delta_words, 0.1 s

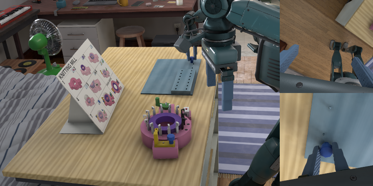R 193 768 1823, 0 100 0, -98 0 -21, 24. L 138 413 766, 0 100 0, -11 0 99, 110. Base. Camera 800, -5 46 89, 100 10 0

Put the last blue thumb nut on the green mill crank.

R up 3 close 6 B500500500
